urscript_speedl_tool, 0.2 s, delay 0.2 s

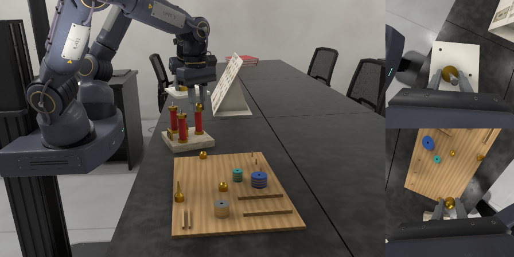R 2 262 1011, 0 100 0, -83 0 -55, 25. L -50 254 1307, -14 90 42, 95 0 32, 39. Base. Camera 483, -2 31 95, 100 6 0

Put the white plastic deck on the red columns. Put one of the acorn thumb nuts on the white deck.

speedl(in_tool([0.000, 0.000, 0.000, 0.00, 0.00, 0.00]), a=5) # right
rq_move(212) # right
speedl(in_tool([-0.013, 0.001, 0.024, 0.00, 0.00, 0.00]), a=5) # left
rq_move(177) # left
set_base([0.000, 0.000, 0.00])
